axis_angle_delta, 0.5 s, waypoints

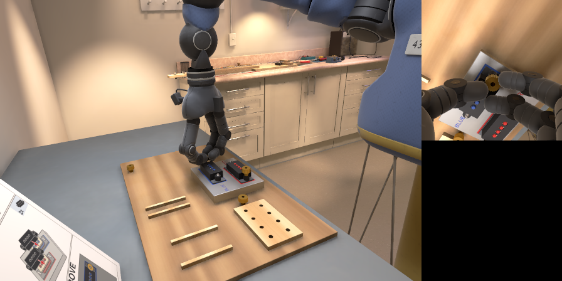R 578 -208 55, 0 0 -100, -84 -55 0, 3, tips 0 -16 159, 15 17 160, -15 2 156. Camera 749 333 319, -30 -89 -36, -94 34 -6

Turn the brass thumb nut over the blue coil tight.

position: 0.6 0.0 0.0; rotation: 0.00 0.00 -1.00 55.0; gripper: 0.0; thumb: 0.0 1.1 -0.6; index: 0.0 -1.1 -0.6; middle: 0.0 0.0 0.0
